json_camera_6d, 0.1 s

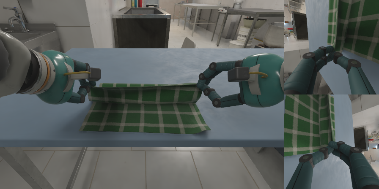R 149 -21 335, -44 2 90, 0 -100 2, 0, tips 0 -4 142, 12 1 142, -12 8 145. L -137 -25 349, 10 3 99, 0 100 -3, 0, tips 0 2 145, 12 -3 147, -12 0 145. Base. Head 0 34. Camera 1065, 0 -82 -57
{"right": {"position": [0.149, -0.021, 0.335], "rotation": [-0.897, -0.015, -0.442, 0.004, -1.000, 0.025], "gripper": 0.000, "thumb": [0.000, -0.004, 0.142], "index": [0.012, 0.001, 0.142], "middle": [-0.012, 0.008, 0.145]}, "left": {"position": [-0.137, -0.025, 0.349], "rotation": [0.995, 0.002, -0.096, -0.005, 1.000, -0.031], "gripper": 0.000, "thumb": [0.000, 0.002, 0.145], "index": [0.012, -0.003, 0.147], "middle": [-0.012, 0.000, 0.145]}, "base": [0.000, 0.000, 0.000], "head": [0.000, 0.601]}

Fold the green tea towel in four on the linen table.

{"right": {"position": [0.149, -0.003, 0.332], "rotation": [-0.897, -0.009, -0.442, 0.004, -1.000, 0.012], "gripper": 0.000, "thumb": [0.000, 0.012, 0.133], "index": [0.012, -0.007, 0.138], "middle": [-0.012, -0.009, 0.137]}, "left": {"position": [-0.137, -0.006, 0.346], "rotation": [0.995, 0.004, -0.096, -0.006, 1.000, -0.019], "gripper": 0.000, "thumb": [0.000, -0.022, 0.129], "index": [0.012, 0.017, 0.135], "middle": [-0.012, 0.017, 0.136]}, "base": [0.000, 0.000, 0.000], "head": [0.000, 0.600]}
